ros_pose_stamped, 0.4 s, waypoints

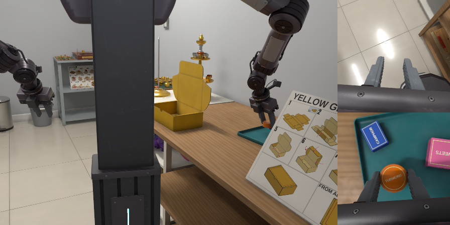R 290 -627 56, 12 -41 -91, -96 -29 0, 44. L 364 267 115, 51 -13 -85, -26 -97 0, 32. Base. Camera -820 46 456, 94 -21 -28, -21 -98 2
right_pose: {position: {x: 0.2903, y: -0.6275, z: 0.0563}, orientation: {x: 0.783, y: -0.583, z: 0.174, w: 0.131}}
right_gripper: {position: 0.0443}
left_pose: {position: {x: 0.3635, y: 0.2673, z: 0.1145}, orientation: {x: 0.953, y: -0.128, z: 0.273, w: 0.034}}
left_gripper: {position: 0.0321}
base: {forward: 0.0000, left: 0.0000, turn_left: 0.000}

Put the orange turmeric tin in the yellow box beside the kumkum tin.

right_pose: {position: {x: 0.2859, y: -0.5439, z: 0.0952}, orientation: {x: 0.783, y: -0.583, z: 0.173, w: 0.130}}
right_gripper: {position: 0.0399}
left_pose: {position: {x: 0.3630, y: 0.2678, z: 0.1143}, orientation: {x: 0.953, y: -0.128, z: 0.273, w: 0.035}}
